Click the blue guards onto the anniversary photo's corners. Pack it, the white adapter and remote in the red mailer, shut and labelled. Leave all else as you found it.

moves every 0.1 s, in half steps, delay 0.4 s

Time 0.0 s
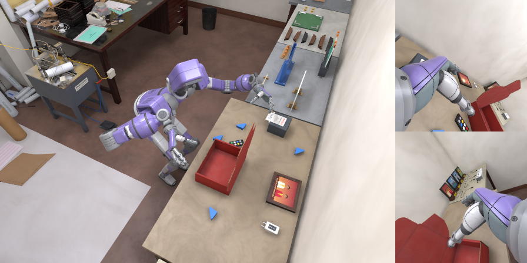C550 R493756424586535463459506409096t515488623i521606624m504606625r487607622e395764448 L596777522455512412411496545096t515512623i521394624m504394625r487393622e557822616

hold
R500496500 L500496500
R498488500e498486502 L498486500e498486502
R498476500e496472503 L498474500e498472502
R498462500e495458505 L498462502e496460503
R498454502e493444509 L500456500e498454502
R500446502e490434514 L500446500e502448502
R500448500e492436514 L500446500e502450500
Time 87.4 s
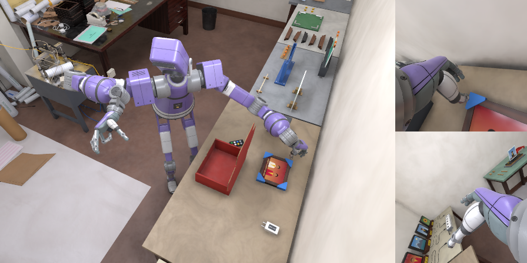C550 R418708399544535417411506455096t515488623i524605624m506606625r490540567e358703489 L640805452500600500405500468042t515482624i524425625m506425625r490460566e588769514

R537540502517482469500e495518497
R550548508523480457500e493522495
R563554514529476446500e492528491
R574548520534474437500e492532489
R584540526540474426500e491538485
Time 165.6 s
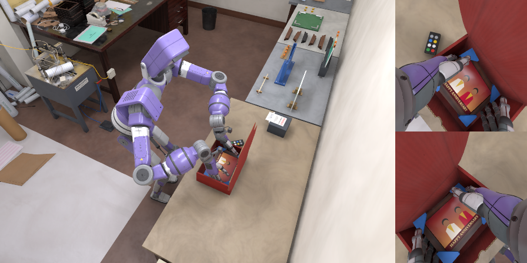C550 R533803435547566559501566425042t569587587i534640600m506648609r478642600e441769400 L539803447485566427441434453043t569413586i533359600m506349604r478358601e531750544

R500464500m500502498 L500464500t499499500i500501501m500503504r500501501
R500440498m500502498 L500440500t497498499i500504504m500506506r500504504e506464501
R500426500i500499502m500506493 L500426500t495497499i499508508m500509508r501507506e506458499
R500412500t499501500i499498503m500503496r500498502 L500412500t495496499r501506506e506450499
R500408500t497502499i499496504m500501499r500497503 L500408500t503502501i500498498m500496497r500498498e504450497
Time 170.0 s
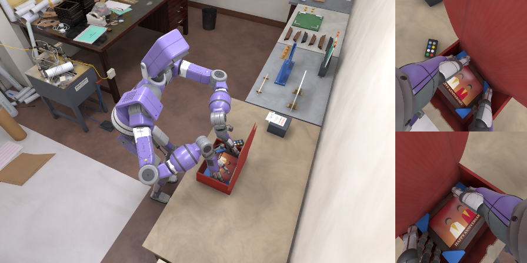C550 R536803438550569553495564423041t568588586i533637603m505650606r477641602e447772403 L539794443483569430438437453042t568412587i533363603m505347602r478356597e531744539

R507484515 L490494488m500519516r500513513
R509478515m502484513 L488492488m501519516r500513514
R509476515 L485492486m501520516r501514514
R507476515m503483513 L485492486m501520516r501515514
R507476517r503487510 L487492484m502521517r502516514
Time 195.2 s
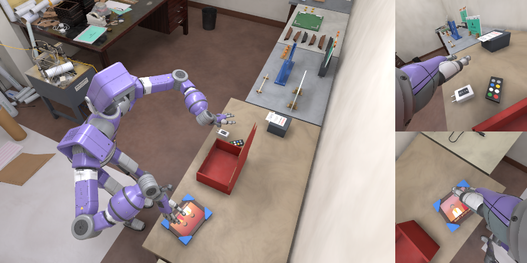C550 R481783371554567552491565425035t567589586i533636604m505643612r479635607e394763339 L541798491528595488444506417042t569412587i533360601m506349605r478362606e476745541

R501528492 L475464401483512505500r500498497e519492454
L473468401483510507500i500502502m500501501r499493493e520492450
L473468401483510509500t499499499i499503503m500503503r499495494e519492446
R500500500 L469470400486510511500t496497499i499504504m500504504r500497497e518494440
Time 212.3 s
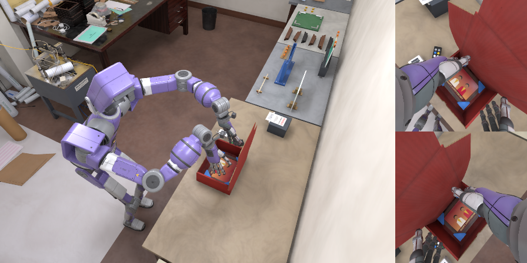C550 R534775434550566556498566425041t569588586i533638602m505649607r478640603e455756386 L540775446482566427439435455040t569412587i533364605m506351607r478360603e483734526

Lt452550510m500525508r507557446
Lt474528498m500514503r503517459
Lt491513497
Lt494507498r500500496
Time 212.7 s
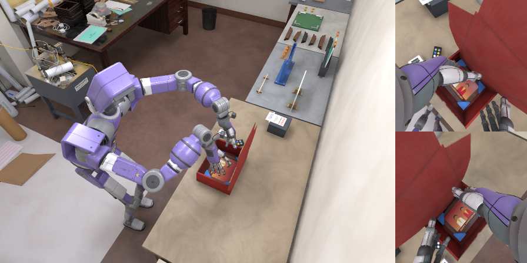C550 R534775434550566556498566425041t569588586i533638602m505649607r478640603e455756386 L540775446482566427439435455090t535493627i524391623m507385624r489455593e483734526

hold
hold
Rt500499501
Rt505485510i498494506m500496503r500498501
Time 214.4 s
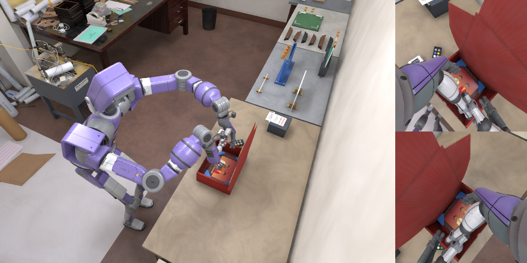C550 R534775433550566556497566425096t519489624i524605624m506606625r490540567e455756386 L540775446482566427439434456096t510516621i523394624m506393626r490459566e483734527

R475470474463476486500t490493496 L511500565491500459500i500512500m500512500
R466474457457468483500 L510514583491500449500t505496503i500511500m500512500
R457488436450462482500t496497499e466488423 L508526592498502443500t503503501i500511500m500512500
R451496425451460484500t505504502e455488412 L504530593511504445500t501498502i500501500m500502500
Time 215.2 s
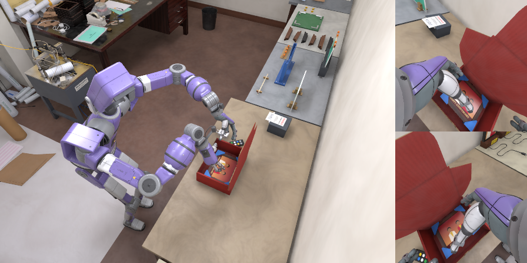C550 R525770420547579540529529409096t509483621i524605624m506606625r490540566e449751371 L543777467511565425414469460077t515507624i523415626m506415625r490459566e469740553

R440518413461464497500e407490419 L500550583544474495500t500493499
R443518414461464499500e400486426 L498552573541464503500t500494500i500502500m500502500
R443520414460462501500 L497550553539454512500t501480499i500511499m500511498r500500498
R444518412458460503500 L496546537535448514500t500498500i501500500m500501500r500501500
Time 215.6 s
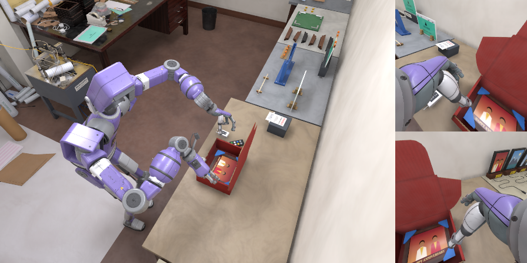C550 R515772404544586526550501414096t515487623i524605624m506606625r490540566e434749353 L545785485525579444411496454064t515498625i523419626m506418625r490460566e463741560

R447518418456456505500 L493544517530448511500t500494500i500500499m500501500r500501500e551518432
R451514425456454505500 L491540508527450505500t499505500i500494500m500494501r500500501e550518426
R457512438457456507500 L492538499519462503500
R468508455463460508500 L493534495508476501500
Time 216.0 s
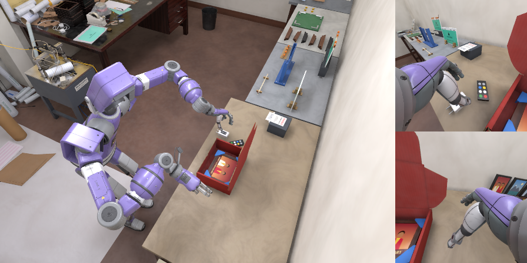C550 R502776386539591512571478433096t515487623i524605624m506606625r490540566e413746339 L544796500533591476426509433043t516483625i523425625m506424624r490460565e468743554

R481504471471468509500 L495524497i500499500
R489502482479476508500 Lt500501500
R494500491489488504500
hold
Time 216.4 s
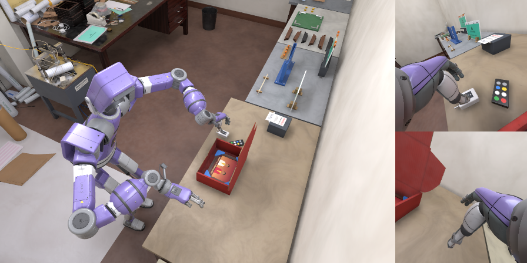C550 R492779370533594493590466471096t515487623i524605624m506606625r490540566e394741333 L543805502533594501450519416052t515487625i524419625m506419625r490460566e475747542

hold
hold
hold
hold
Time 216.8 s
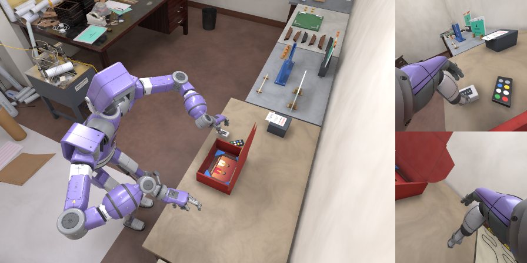C550 R490780367532594487593467485096t515487623i524605624m506606625r490540566e390740333 L542806502533594502451519415053t515488625i524419625m506419625r490460566e475748542

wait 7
L500522502
L500544502
L500554502
L500546500
L500526498
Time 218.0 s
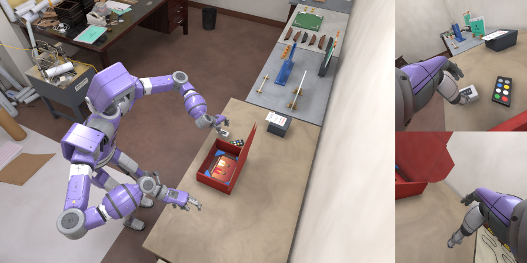C550 R490779367532594487593467485096t515487623i524605624m506606625r490540566e390740333 L542807502533594502451519415053t515488625i524419625m506419625r490460566e475749541

hold
hold
Lt500497500i500503500m500503500
Lt500495500i500505500m500505500
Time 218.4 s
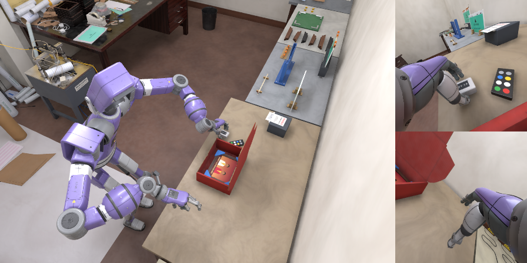C550 R490779367532594487593467485096t515487623i524605624m506606625r490540566e390740333 L542816502533594502451519415053t515487624i524419625m506419625r490460566e475753540

Li500505500m500505500
Lt500495500i500505500m500505500
Lt500496500i500505500m500505500
Lt500496500i500505500m500505500
Lt500496500i500505500m500505500
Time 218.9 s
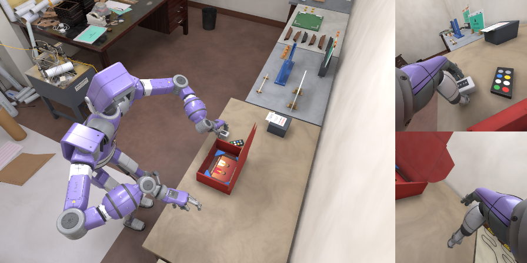C550 R490780367532594487593467485096t515487623i524605624m506606625r490540566e390740333 L542816502533594502451519415047t515484624i524423625m506423625r490460566e475753540

Lt500499500i500501500m500501500
Lt500494499i500502500m500502499r500500499
Lt501488498i499504499m500504498r500500497
L500498500t501485497i499507499m500507498
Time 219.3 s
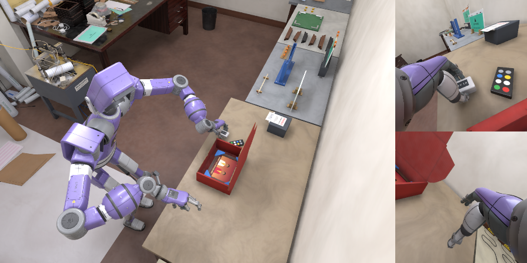C550 R490779367532594487593467485096t515487623i524605624m506606625r490540566e390740333 L542816502533594502451519415038t515481625i524428626m506428626r490460566e475753540

L500482500i499507498r500500497
L502462502t501485497i500509498m500508498r500500497e501476508
L502454502
L500460500i499508499r500500497
L500476498
Lr500499497
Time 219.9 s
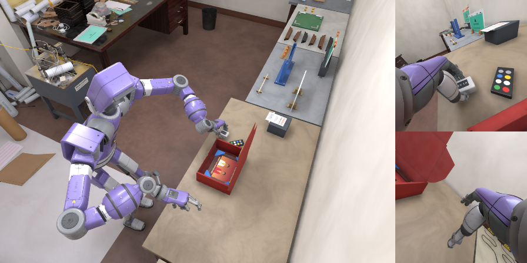C550 R490779367532594487593467485096t515487623i524605624m506606625r490540566e390740333 L543813502533594502451519415036t515480624i524428625m507429625r490460562e475751541

hold
hold
Lm499507498r500499498
hold
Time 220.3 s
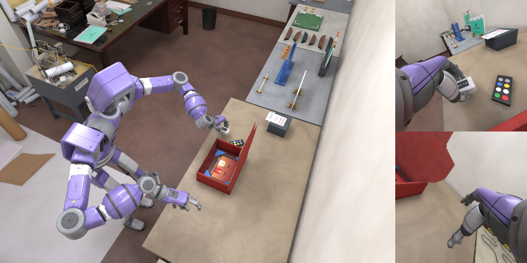C550 R490780367532594487593467485096t515487623i524605624m506606625r490540566e390740333 L543807502533594502451519415036t515480624i523429626m507429625r490459559e475749541

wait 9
L501476492501514504500
L503452481501528506500
L506428462503544508500
L506420442503552508500e500456512
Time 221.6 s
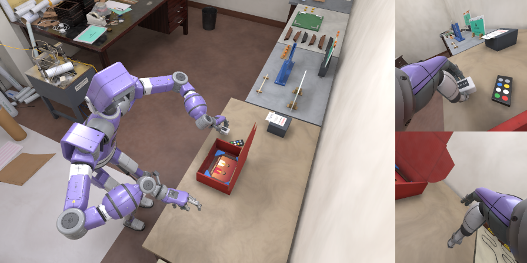C550 R490779367532594487593467485096t515487623i524605624m506606625r490540566e390740333 L543808502533594502451519415036t515480624i523429626m506429625r490458556e475749541

L508416426501556508500e505454503
L506426418501554506500e509462492
L505434410501552506500e511472484
L502444402499552504500e516476473
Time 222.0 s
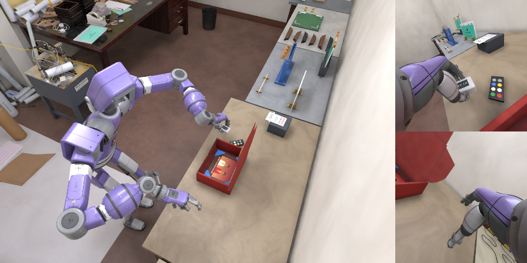C550 R490779367532594487593467485096t515487623i524605624m506606625r490540566e390740333 L543795495528596495429517432036t515480624i523429626m506429625r490458556e474742545

L499456397496554503500e515482471
L496470393496554501500e515490471
L494482392496556499500e517498467
L491496390493556497500e516504465
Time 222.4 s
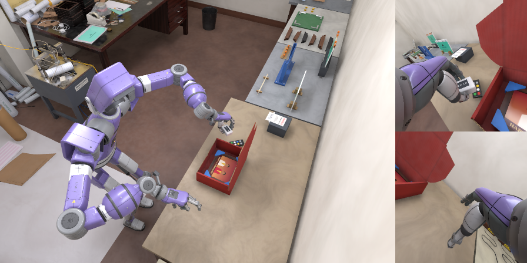C550 R490779367532594487593467485096t515487623i524605624m506606625r490540566e390740333 L544782479521597488410515459036t515480624i523429626m506429625r490458556e477735541

L487510391491558495500e514512465
L484524393491558495500e512518465
L483538403491556495500e512526463
L485544411491552495500e510528464
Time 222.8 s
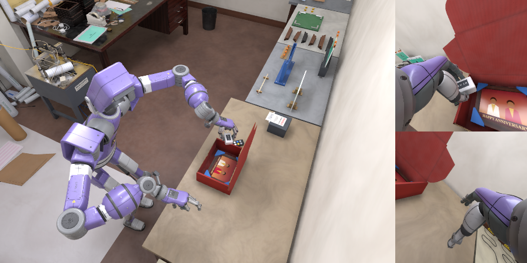C550 R490780367531594487593467485096t515487623i524605624m506606625r490540566e390740333 L543777457514597479401514496036t515480624i523429626m506429625r490458556e480734534

L487548437494532499500e507528468
L492540463e504522475
L493528483
L497512494500500500500
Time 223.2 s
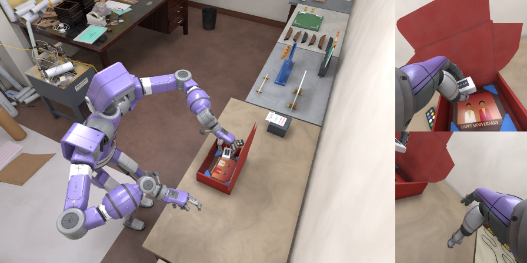C550 R490780367532594487593467485096t515487623i524605624m506606625r490540566e390740333 L539782435507595469408518535036t515480624i523429626m506429625r490458556e483739527

hold
hold
hold
hold
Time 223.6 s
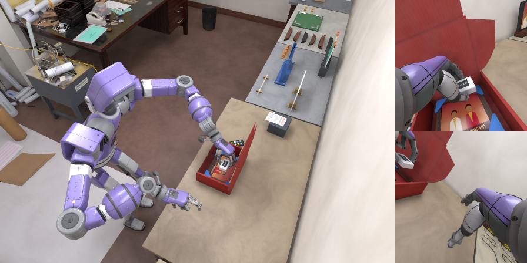C550 R490780367532594487593467485096t515487623i524605624m506606625r490540566e390740333 L538789428503594467412518543036t515480624i523429626m506429625r490458556e484742523

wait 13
Lt500485497r500499500
hold
hold
hold
hold
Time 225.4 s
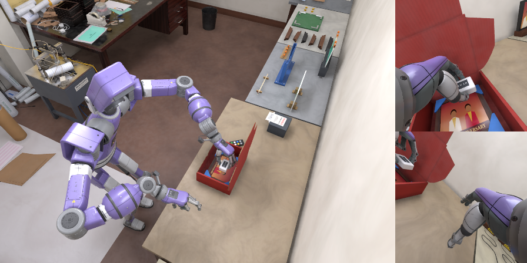C550 R490779367532594487593467485096t515487623i524605624m506606625r490540566e390740333 L538789428504594467412518543036t515480624i523429626m506429625r490458556e484742523

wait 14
L500522502t502485497
L502546502498500500500
L502570500
L502576498
L500574500
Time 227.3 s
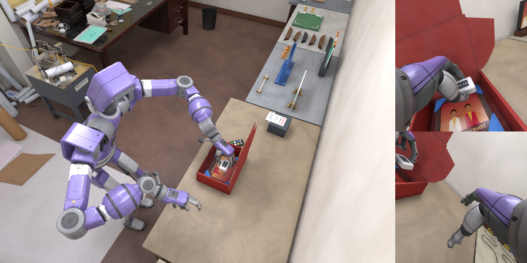C550 R490779367532594487593467485096t515487623i524605624m506606625r490540566e390740333 L538789428504594467412518543036t514480624i523429626m506429625r490457556e483742523

L498564500e496530490
L498546500
L500530500t501488498i500506499m500505499
L500514500t500496500i500502500m500502500
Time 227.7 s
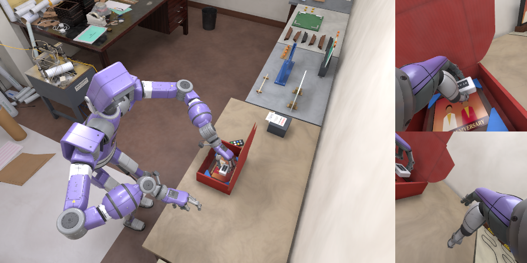C550 R490780367532594487593467485096t515487623i524605624m506606625r490540566e390740333 L538805428503594466412518543036t515480624i523429626m506429625r490457556e482751521

L500504500t500501500i500499500m500499500
Lt500501500i500499500
Lt500502500i500498500m500498500
Lt500502500i500498500m500498500
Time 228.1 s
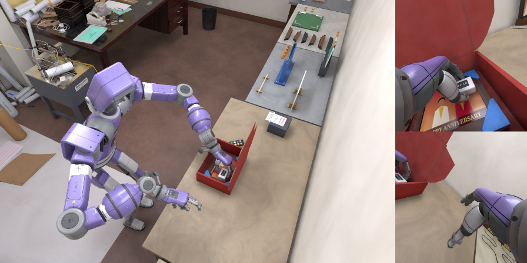C550 R490779367532594487593467485096t515487623i524605624m506606625r490540566e390740333 L538812428503594466412518543036t515480625i524429626m506429625r490457556e482754520

Lt500504500i500495500m500495500r500501501
Lt500504500r500501505
Lt500504500i500498500r500501505
Lr500501505
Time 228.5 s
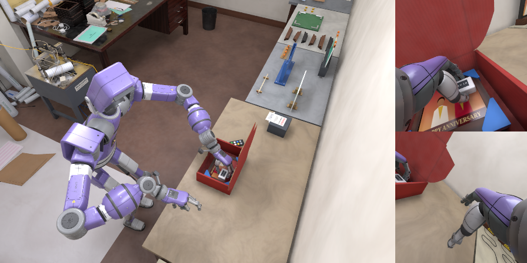C550 R490779367532594487593467485096t515487623i524605624m506606625r490540566e390740333 L538812428503594466412519543041t515482625i524426626m506426626r490457556e482754520

L500496500r500501505
L500474500r500501504
L500446500t500500499r500501503
L500416500t500498500
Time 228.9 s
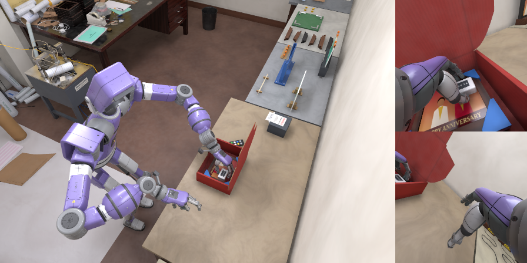C550 R490779367532594487593467485096t515487623i524605624m506606625r490540566e390740333 L538812428503594466412519543047t515485625i524422626m506422626r490458561e482754520

L500406500e508446511
L500414500e508448509
L500440500
L500468500
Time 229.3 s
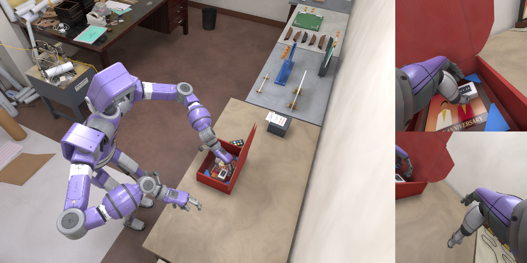C550 R490779367532594487593467485096t515487623i524605624m506606625r490540566e390740333 L538803428503594466412519543048t515485624i524423626m506422626r490460566e483750522

hold
hold
L500500500
hold
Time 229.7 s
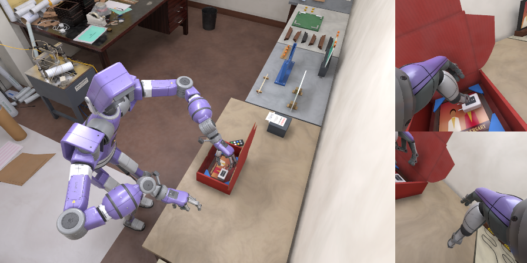C550 R490779367532594487593467485096t515487623i524605624m506606625r490540566e390740333 L538789428503594466412519543046t515484625i524423626m506422626r490460566e484742523

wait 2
L501498504500502500500
L499488516505512495500t500504500i500496500m500496500
L500476535510524488500
L507476566515534483500t500503500
L516484593518536485500
L526490605516534487500
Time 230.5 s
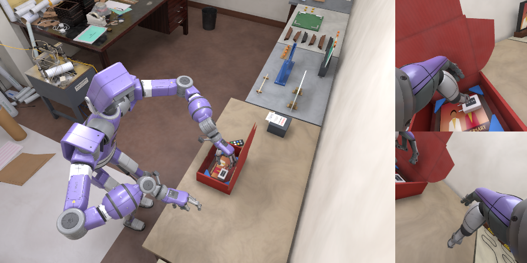C550 R490779367532594487593467485096t515487623i524605624m506606625r490540566e390740333 L538789428503594467412519544047t515484625i524422626m506422626r490460566e483741525

L534494604512530490500e477488553
L539498597512528490500e484498535
L545500596512526490500e488508524
L546506594513528492500e492518512
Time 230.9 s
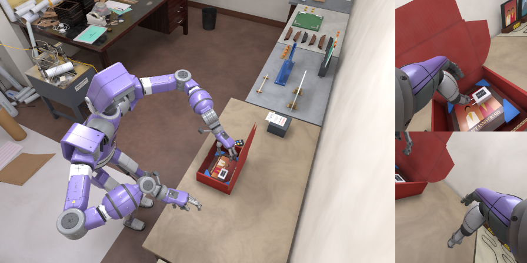C550 R490779367532594487593467485096t515487623i524605624m506606625r490540566e390740333 L541784446507597477429521567054t515488625i524419626m506418626r490460566e480736536

L553516596515530491500e500522498
L556532590517534491500e510526476
L552552580519536491500e519530456
L542572558519536491500e524532437
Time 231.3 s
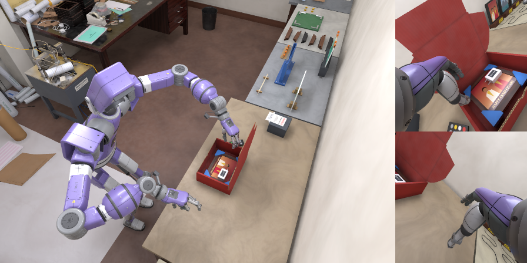C550 R490779367532594487593467485096t515487623i524605624m506606625r490540566e390740333 L548784463510598482442520579054t515488625i524419626m506418626r490460566e477737542

L528590536519534491500
L515582516513522494500
L507560507508508497500
L503532504
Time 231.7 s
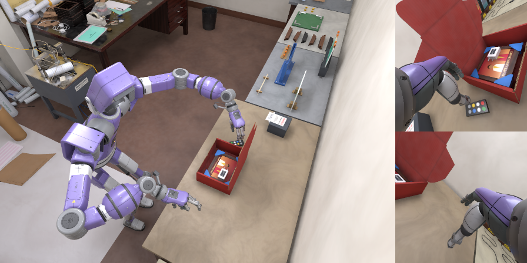C550 R490779367532594487593467485096t515487623i524605624m506606625r490540566e390740333 L559792482512599491463513592054t515488625i524419626m506418626r490460566e480743534

hold
hold
hold
hold
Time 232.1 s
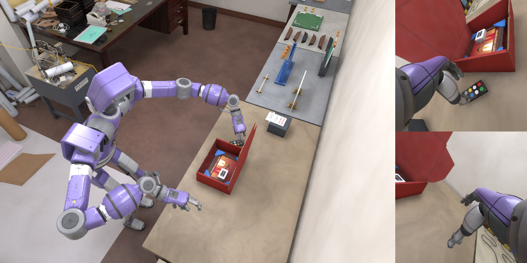C550 R490780367532594487593467485096t515487623i524605624m506606625r490540566e390740333 L562807485514599496476507597054t515488625i524419626m506418626r490460566e482749525

hold
hold
hold
hold
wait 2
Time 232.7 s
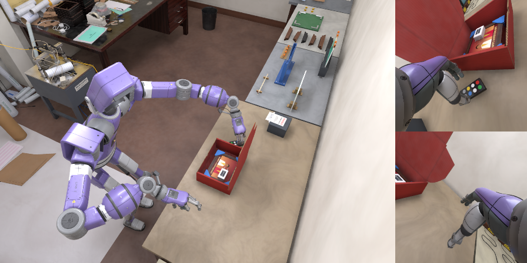C550 R490779367532594487593467485096t515487623i524605624m506606625r490540566e390740333 L562807485515599497476507597054t515488625i524419626m506418626r490460566e482749525

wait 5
L500522500
L500544500500502498500
L500554500
L502546500
L500526500
L500510500
hold
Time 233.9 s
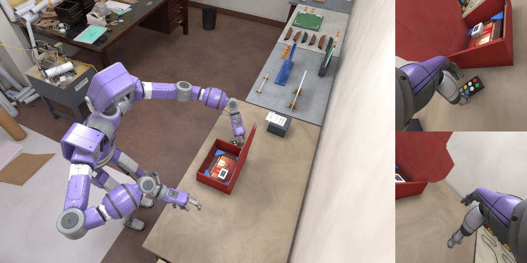C550 R490780367532594487593467485096t515487623i524605624m506606625r490540566e390740333 L562815485515599496477507597054t515488625i524419626m506418626r490460566e482753522

Lt500497500i500503500m500503500
Lt500494500i500505500m500505500
Lm500505500
Li500506500m500506500
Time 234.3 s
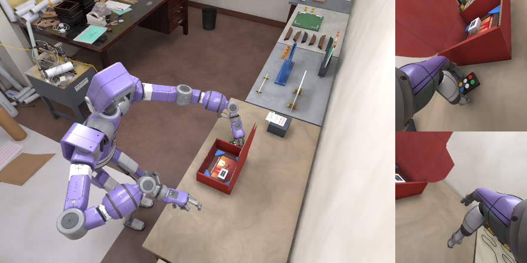C550 R490779367532594487593467485096t515487623i524605624m506606625r490540566e390740333 L562817485515599497477507597054t515487625i524419626m506418626r490460566e482754519

Lt501496500i500506500m500506500
Lt501495500i500507500m500506500
Li500507500m500506500
Lt501495500i500507500m500506500
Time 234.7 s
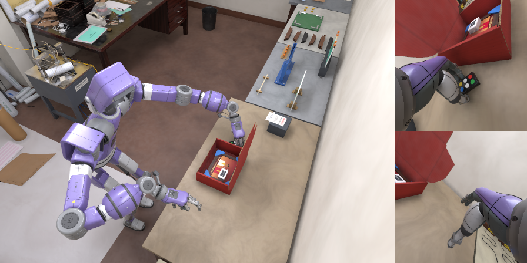C550 R490779367532594487593467485096t515487623i524605624m506606625r490540566e390740333 L562817485515599497477507597044t514484625i524424626m506424626r490460566e482754519

Lt501497499i500503499m500501499
Lt501490498i499504498m500503498r500500499
Lt501484497i499506498m500505498r500500497
Lt502483497i499507498m500506498
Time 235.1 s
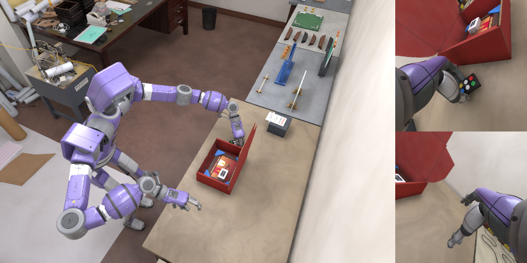C550 R490779367532594487593467485096t515487623i524605624m506606625r490540566e390740333 L562817485516599497477507597036t514483625i524431626m506431626r490460566e482754519

L500498498i499508498r500500497
L500482498m500507498r500500497
L500462500
L500454502r500499497
L500460502
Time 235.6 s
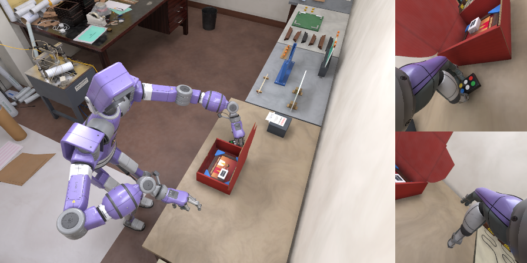C550 R490779367532594487593467485096t515487623i524605624m506606625r490540566e390740333 L562817485515599497477507597035t514481624i524431625m506431625r490460563e482754519

L500476500r500499497
hold
hold
Lr500499499
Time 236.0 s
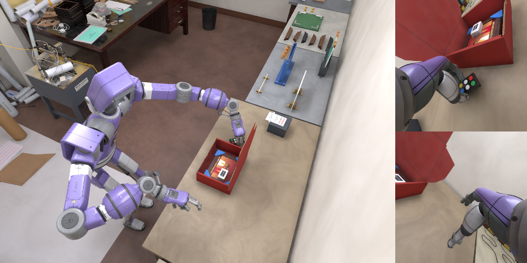C550 R490779367532594487593467485096t515487623i524605624m506606625r490540566e390740333 L562810485516599497477507597035t515481624i524431625m507431625r490459559e482751524

hold
hold
hold
hold
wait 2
